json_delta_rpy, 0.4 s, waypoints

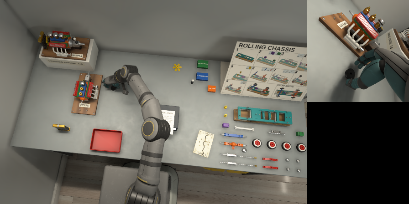R 574 226 27, 0 0 -100, 7 100 0, 40, tips 13 14 105, 18 67 106, 4 66 106. Base. Camera 145 -33 1153, 31 3 -95, 11 -99 0

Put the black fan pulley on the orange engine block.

{"arm": {"position": {"x": 0.1, "y": 0.5, "z": -14.2}, "grip": 0.33, "thumb": {"thumb_x": 0.1, "thumb_y": 6.2, "thumb_z": 0.0}, "index": {"index_x": 0.0, "index_y": -9.0, "index_z": 0.0}, "middle": {"middle_x": 0.0, "middle_y": -8.5, "middle_z": -0.2}}, "base": {"forward": 0.0, "left": -0.2, "turn_left": 0.0}}
